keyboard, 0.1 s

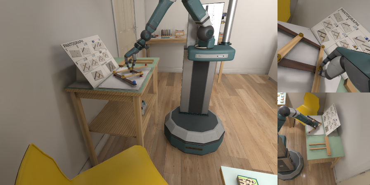R -80 321 1043, -6 100 -1, -99 -6 -16, 3, tips 11 34 124, 17 60 126, 6 44 70. Base. Camera 1174, -3 46 89, 100 7 0

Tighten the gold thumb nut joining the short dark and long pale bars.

> z4 thumb 0 -3 0 index 0 2 0
